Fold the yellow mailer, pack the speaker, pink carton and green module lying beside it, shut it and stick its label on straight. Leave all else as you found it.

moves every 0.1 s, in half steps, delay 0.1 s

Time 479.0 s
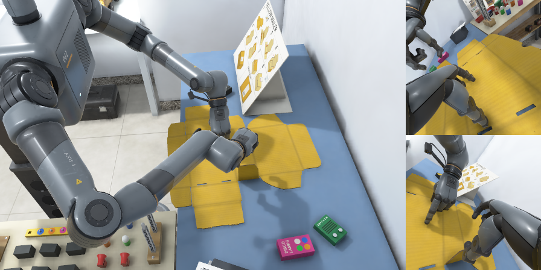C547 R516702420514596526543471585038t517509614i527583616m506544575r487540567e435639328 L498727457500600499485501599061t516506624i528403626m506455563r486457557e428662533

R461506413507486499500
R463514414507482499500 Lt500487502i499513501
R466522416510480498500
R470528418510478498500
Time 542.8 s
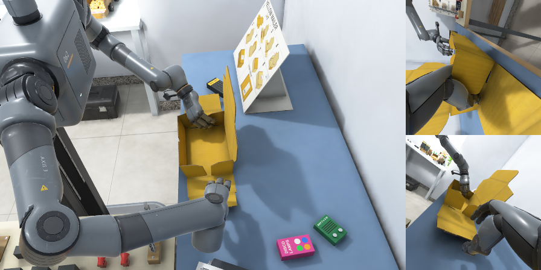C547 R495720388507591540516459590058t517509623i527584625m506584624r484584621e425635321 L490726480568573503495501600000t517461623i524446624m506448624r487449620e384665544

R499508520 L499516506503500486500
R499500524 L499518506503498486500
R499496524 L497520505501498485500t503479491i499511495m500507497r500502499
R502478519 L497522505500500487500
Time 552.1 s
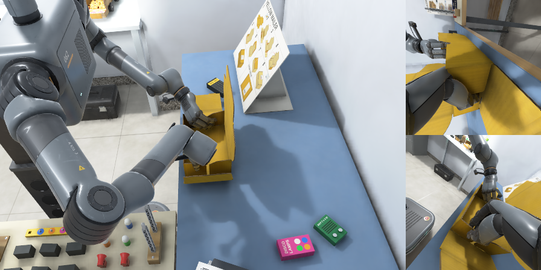C547 R481710421497600501494499600002t517536623i524555625m506555624r487554622e441626326 L490726480575566503495500600000t517460623i524446624m506447625r487449621e381665542

R518426455509500491500t500484500i502517500m500517500r498518500
R527446437512502490500t500483500i502517500m500518500r498518499
R532466422512502490500t500487500i501512500m500515500r499513499
R535484412511500492500
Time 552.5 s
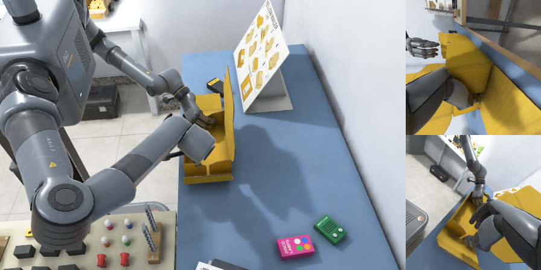C547 R485695409505600508495492600040t517519623i526575625m506574624r485575621e432614319 L490726480575566503495500600000t517460623i524446624m506447625r487449621e381665542

R536496406507500495500
R536502402505500498500
R529504420503500499500
R514502462501500498500
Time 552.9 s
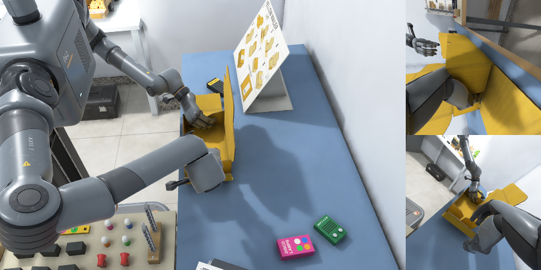C547 R493693389509599514494486599050t516513624i527580625m506580624r484580621e426611316 L490726480575566503495500600000t517460623i524446624m506447625r487449621e381665542

R504502493500500500500
hold
hold
hold
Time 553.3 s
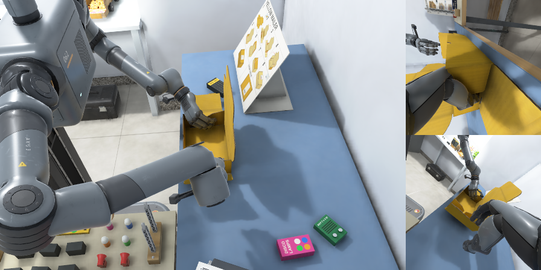C547 R494694386510598515494486599050t516513624i527580625m506580624r484580621e425611316 L490726480575566503495500600000t517460623i524446624m506447625r487449621e381665542

R502500501
hold
Re491522500
Re481542497
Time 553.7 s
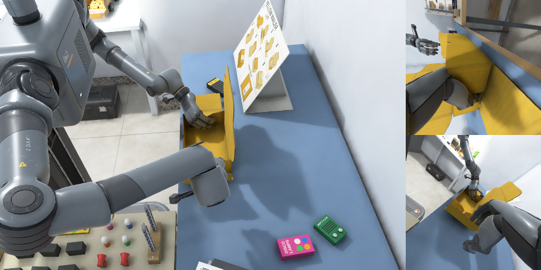C547 R494693386510598514494486599050t516513624i527580625m506580624r484580621e424612316 L490726480575566503495500600000t517460623i524446624m506447625r487449621e381665542

R502502501e481544497 Le491508491
Re480546499 Lt503480491
Re479550501
R501500503e478554504
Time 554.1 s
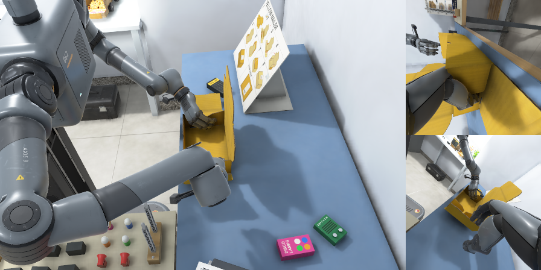C547 R494694386510598515494486599050t516513624i527580625m506580624r484580621e421620316 L490726480575566503495500600000t517460623i524446624m506447625r487449621e380666541

Re480556508
Re487538507
hold
R504500502
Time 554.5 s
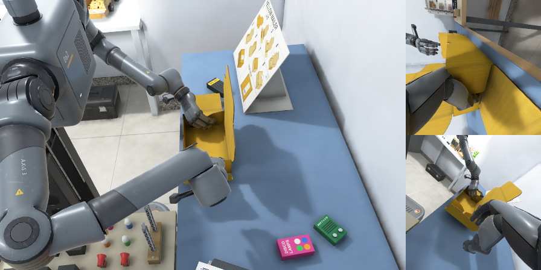C547 R494694386510598515495486599050t516513624i527580625m506580624r484580621e417631317 L490726480575566503495500600000t517460623i524446624m506447625r487449621e380666541

hold
hold
R502538510504500500500 L500516504501500498500t504476489i499515493m500508496r500504498
R502576514509498500500 L500516504500500500500t505470485i499518491m500510495r500505497
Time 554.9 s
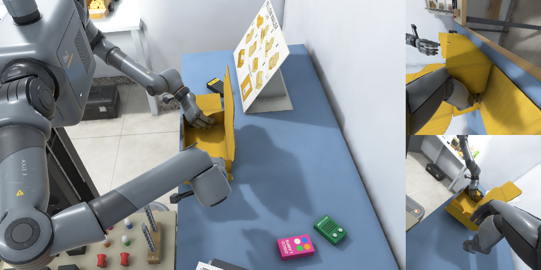C547 R494694386510598515495486599050t516513624i527580625m506580624r484580621e417633318 L490726480575567503495500600000t517460623i524446624m506447625r487449621e380666541

R502592519509498500500 L500516504500500500500t505469484i498519491
R503590521506500501500
R501590525m500502501
R501584530501500498500
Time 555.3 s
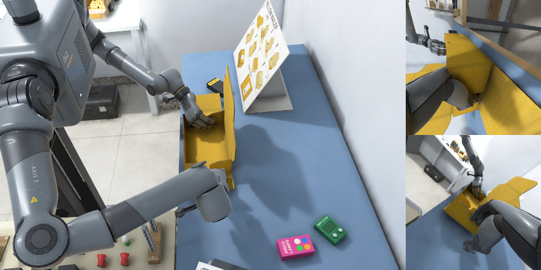C547 R494714390509597521494479598049t516513624i527580625m506578624r484580621e419646324 L490726480574567504495500600000t517460623i524446624m506448625r487449620e381666542

R499554538503500499500
R498520544504500500500t500498500i500503500m500505500r500502500
R497496541514500498500t500497500i501508501m500507501r500503500
R499482533526502497500i501510501m500508501
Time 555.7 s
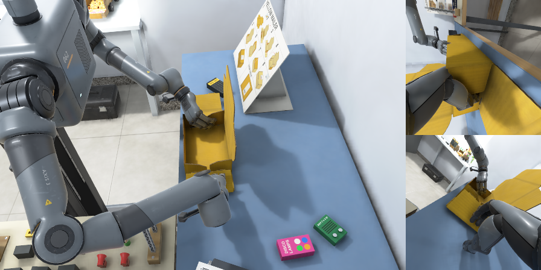C547 R494723396509597524494477597047t516513624i526575624m506578624r484580621e420651328 L490726480574567504495500600000t517460623i524446624m506448625r487449620e380666542

R500474527532502498500i501509500m500502500
R499466529535502497500i501506500m500499499e484518510
R499456529532502498500i500504500e486514506 L501514503
R497452532528502498500e486512506
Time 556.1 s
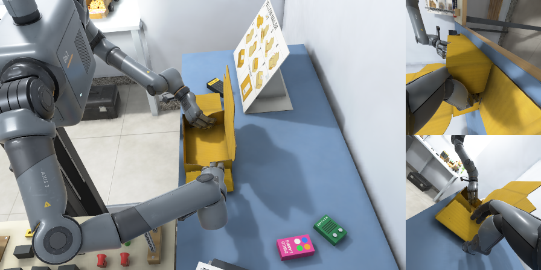C547 R493717405511587547494453588058t516510624i527586625m506584625r484583621e416656330 L490726480574567504495500600000t517460623i524446624m506448625r487449620e380666541

R499450542521504497500i500499500e488508505
R500456549513504497500i500497500
R497476555506502496500i500496500
R497496559t501502500
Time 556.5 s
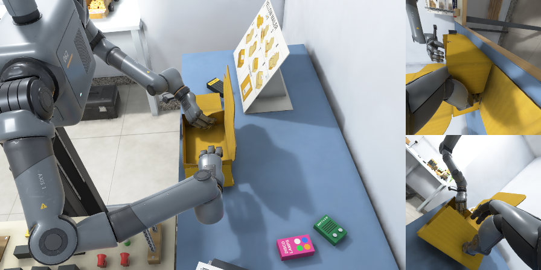C547 R492706415514580558495442581059t516509624i527585625m506584624r484583621e414658331 L490726480574567504495500600000t517460623i524446624m506448625r487449620e380666541

R497516555502502496500t501503500
R496530547 Lt506469484r500503499
R496542543t503505501
R499548542504500502500i500498500m500498500r500498500 L502516501
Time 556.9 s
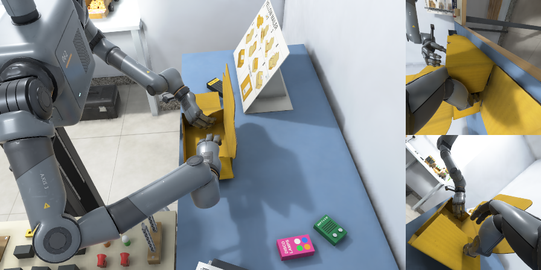C547 R492706422518580557495443582059t512507623i527583625m506584624r484583621e415659333 L489726480574567504495500600000t517460623i524446625m506449625r487451619e381666542

R509504504499500502500i500499500m500499500 L507506504499500502500i498521489m500507495 B500500500
R510502498t508504502r500499500
Rt505501500i500501500m500501500r500501500
R499506502t501499500r500502500 L501506498
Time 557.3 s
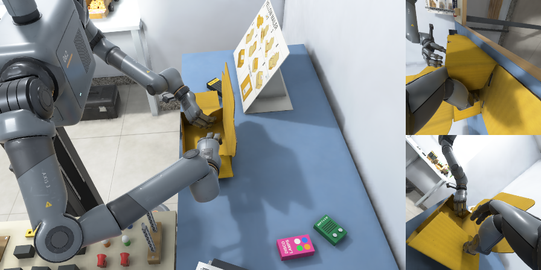C547 R494706424519582554495446584055t516511624i527582625m506583624r484581621e416659333 L490726481574567504494501600000t518459622i524444625m506448624r487451619e380666542

R498506499t501499500i500501500
R498506499 L501506498
R500506500t502499500 Lt503471485m500508496r500502499
Rt503499500
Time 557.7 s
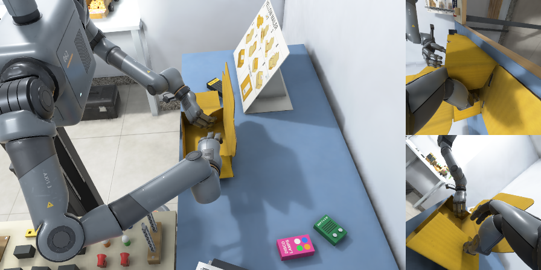C547 R493706424519581555495445583056t515511623i527583625m506583624r484583621e415659333 L490726481575567504494500600000t518459622i524444625m506448624r487451619e380666542

L500506500
L499506506501498503500
R499496497502498501500t504500501 L496506513
R498478490504494504500 L495506518501496503500
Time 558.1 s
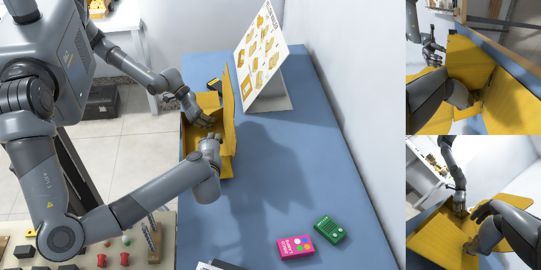C547 R493706424518581556495444583057t516510623i527583625m506583624r484583621e415659333 L490726481574567504494500600000t518459622i524444625m506448625r487451619e380665542

R500464478504492506500 L496508516501496503500
R502460465501492507500 L499512511
R505466455501494507500 L499516506501500498500
R505474445500496504500t498501500e499474479 L499520506
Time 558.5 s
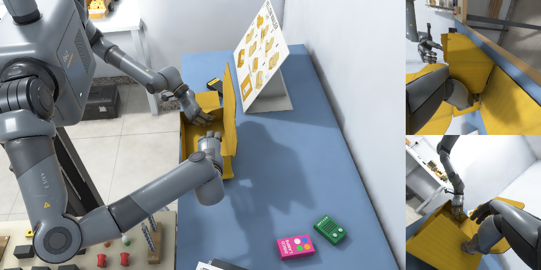C547 R493698418512581558493443582057t519510624i527583625m506583624r484583621e416655330 L489726483574567506492500600000t517459622i524445624m506448625r487449620e378665542

R507486437498496504500 L499522506501500498500
R509500428497496505500 L499522506
R510516427497498505500 Lt505470484i498519491m500511494r500503499
R510530427497498505500
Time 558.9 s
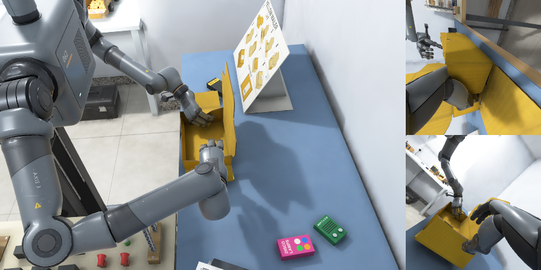C547 R494696403508582557493443582056t517511624i527583625m506583624r484583621e415651327 L489726483574567506492500600000t517459622i524445624m506448625r487449620e378665542

R509530442
R506516474499498502500 L499522506501500498500
hold
hold
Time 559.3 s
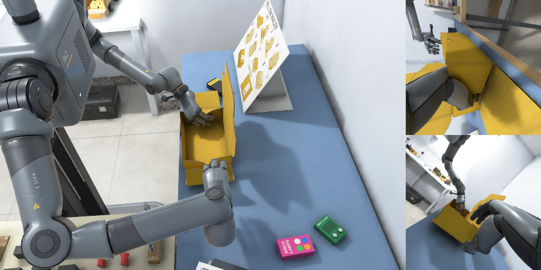C547 R495701393506582557493444582056t517511624i527583625m506583624r484583621e416652327 L489726483574567506492500600000t517459622i524445624m506448625r487449620e378665542

hold
hold
Re506486492
Re513470484
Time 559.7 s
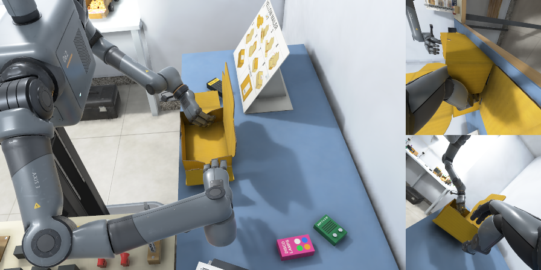C547 R495701393506582557492444582056t517511624i527583625m506583624r484583621e416651327 L489726483574567506492500600000t517459622i524445624m506448625r487449620e378665542

R502502501e516464481
Re517466484
hold
R502500501
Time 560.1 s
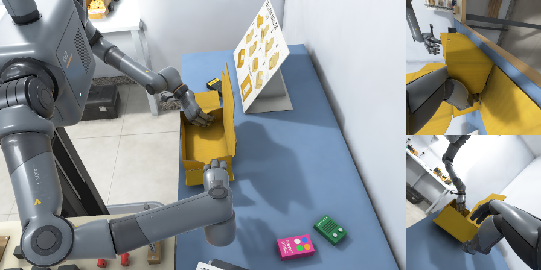C547 R495701393506582556492444583056t517511624i527583625m506583624r484583621e419644324 L489726483574567506492500600000t517459622i524445624m506448625r487449620e378665542

hold
hold
R503504513504492506500t500497500i500503500m500503500r500503500 L499522502
R502508523507486508500t500491500i501508500m500508500r499508500 L499522497
